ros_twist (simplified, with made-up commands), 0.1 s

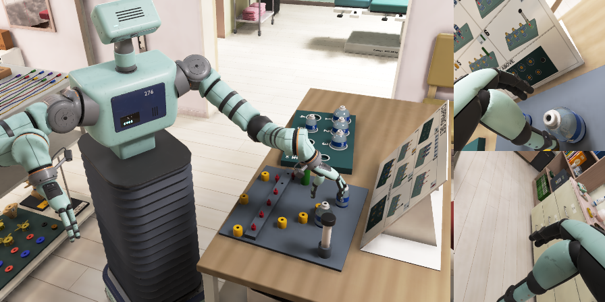R 428 -366 231, 0 0 -100, 100 0 0, 81, tips 13 -10 103, 18 89 104, 3 90 105. L 638 312 118, 0 0 -100, -60 -80 0, 64, tips 13 -1 105, 20 -78 106, 5 -78 105. Base. Camera 1306 -507 925, -69 48 -53, 59 81 -3

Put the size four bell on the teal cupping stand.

right_twist: {linear: {x: 0.000, y: 0.000, z: 0.000}, angular: {x: 0.00, y: 0.00, z: 0.00}}
right_gripper: {position: 0.081}
right_thumb: {thumb_x: 0.000, thumb_y: 0.000, thumb_z: 0.000}
right_index: {index_x: 0.000, index_y: 0.000, index_z: 0.000}
right_middle: {middle_x: 0.000, middle_y: 0.000, middle_z: 0.000}
left_twist: {linear: {x: 0.000, y: -0.001, z: -0.090}, angular: {x: 0.00, y: 0.00, z: 0.00}}
left_gripper: {position: 0.064}
left_thumb: {thumb_x: 0.000, thumb_y: 0.000, thumb_z: 0.000}
left_index: {index_x: 0.000, index_y: 0.000, index_z: 0.000}
left_middle: {middle_x: 0.000, middle_y: 0.000, middle_z: 0.000}
cmd_vel: {linear: {x: 0.000, y: 0.000}, angular: {z: 0.00}}
